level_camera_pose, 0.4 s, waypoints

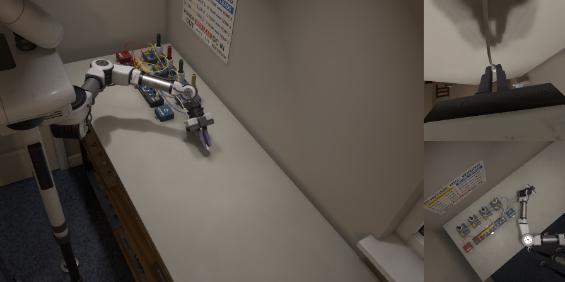R 96 1131 1152, 38 70 -61, 85 -1 52, 10. Base. Camera 2047, 7 69 72, 99 -10 0
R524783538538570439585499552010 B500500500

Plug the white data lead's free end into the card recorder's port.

R512772548512589456597499525000
